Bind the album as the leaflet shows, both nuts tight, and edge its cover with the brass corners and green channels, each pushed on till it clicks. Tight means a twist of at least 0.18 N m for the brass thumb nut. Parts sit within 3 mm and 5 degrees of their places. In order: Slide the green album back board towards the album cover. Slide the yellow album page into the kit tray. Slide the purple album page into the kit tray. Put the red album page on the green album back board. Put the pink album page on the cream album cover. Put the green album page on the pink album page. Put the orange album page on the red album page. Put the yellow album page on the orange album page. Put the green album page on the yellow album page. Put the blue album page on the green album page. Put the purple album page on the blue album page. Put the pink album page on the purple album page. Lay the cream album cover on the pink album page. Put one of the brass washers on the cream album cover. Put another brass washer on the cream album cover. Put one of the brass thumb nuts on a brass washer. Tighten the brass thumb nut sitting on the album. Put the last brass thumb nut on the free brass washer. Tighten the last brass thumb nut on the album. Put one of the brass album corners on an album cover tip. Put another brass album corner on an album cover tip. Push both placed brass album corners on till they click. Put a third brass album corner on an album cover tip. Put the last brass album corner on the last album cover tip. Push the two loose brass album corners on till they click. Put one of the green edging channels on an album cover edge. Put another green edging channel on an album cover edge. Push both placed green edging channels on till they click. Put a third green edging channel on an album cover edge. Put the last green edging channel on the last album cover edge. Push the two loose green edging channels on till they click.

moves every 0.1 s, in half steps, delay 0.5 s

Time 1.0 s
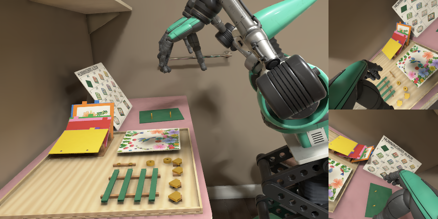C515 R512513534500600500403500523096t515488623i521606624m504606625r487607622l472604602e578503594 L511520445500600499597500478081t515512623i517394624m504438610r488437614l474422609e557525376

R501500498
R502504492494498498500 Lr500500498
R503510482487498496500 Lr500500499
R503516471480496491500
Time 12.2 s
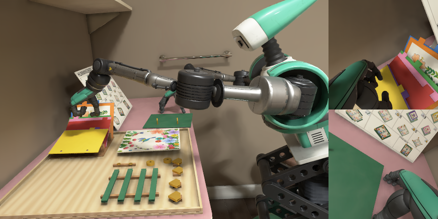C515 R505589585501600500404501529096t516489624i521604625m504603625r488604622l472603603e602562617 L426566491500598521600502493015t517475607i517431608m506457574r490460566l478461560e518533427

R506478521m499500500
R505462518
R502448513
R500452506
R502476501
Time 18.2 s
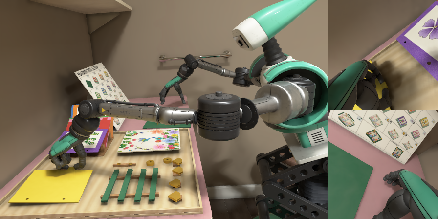C515 R506579590501600500404500529096t515490624i521604625m504604625r488604622l472603603e603559617 L425592436501600503600499493007t519469608i518439608m506455563r490457556l478459551e528543398

Lt500500499i500501500
Lt500501500i500499500
Lt500502500i500498500
Lt500503500i500497499
Lt499506500i499493500m500501504r500502502l500501502
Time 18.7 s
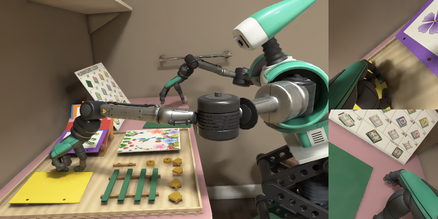C515 R506579590500600500404500529096t515490624i521604625m504604625r488604622l472603603e603559617 L425592436500600502600500493007t519469608i518439608m506455563r490457556l478459551e528543398

Li499493499m500501506r500501504l501502505
Lt499503499m500500506l500501504
Lt499500499m500500506r500501506
Lm500500505l500500502
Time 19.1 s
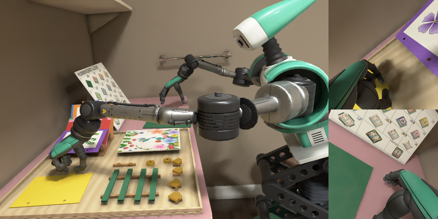C515 R506579590500600500404500529096t515490624i521604625m504604625r488604622l472603603e603559617 L425592436500600502600500493009t519470608i518438609m506455563r490457556l478459551e528543398

Lm500501504r500501505
Li500501500r500500502
Lm500500501r500500502l500500502
Lm500500501
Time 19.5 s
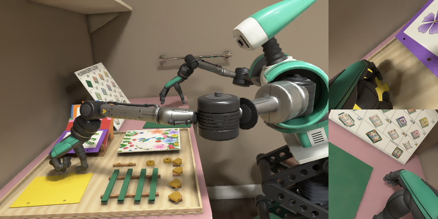C515 R506579590500600500404500529096t515490624i521604625m504604625r488604622l472603603e603559617 L425592436500600502600500493017t518476607i517431608m506456570r490459561l478460555e528543398

hold
L501484503l501500501
L501456504
L503432518e495472509
L505422537504500499500l500501501e491466516
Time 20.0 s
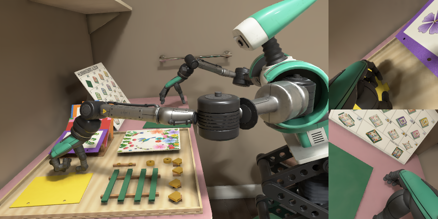C515 R506579590500600500404500529096t515490624i521604625m504604625r488604622l472603603e603559617 L425592436500600502600500493016t517475607i517431608m506456574r490460566l478460557e528543398

L505420556
L505424563504500499500
L505432571506500500500
L506444580508500500500
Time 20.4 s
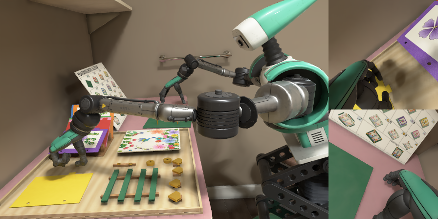C515 R506579590501600500404500529096t515490624i521604625m504604625r488604622l472603603e603559617 L425584437500600502600500493016t517475607i517431608m506457574r490460566l479460559e528540399

L508462588508500500500
L508484595508500500500e485486539
L507504597508500500500
L507514597508498500500
